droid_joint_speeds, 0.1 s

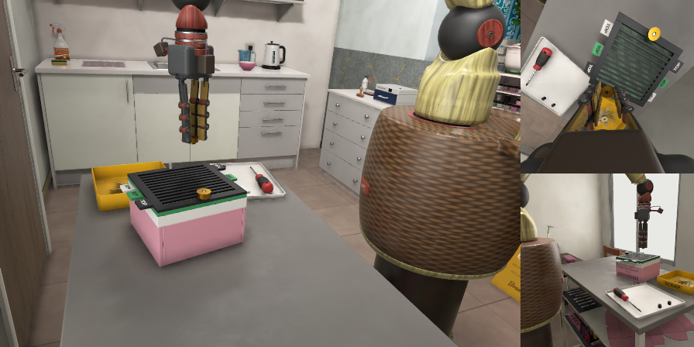R joints -6 22 31 85 0 43 -145, 628 68 208, -1 0 -100, 48 88 -1, 25. Torso joints 370. Camera 510 848 434, -4 -93 -37, -100 2 7

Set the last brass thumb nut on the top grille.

[-0.04, 0.28, -0.13, -0.34, -0.03, 0.20, -0.89, 0.83, 0.000]
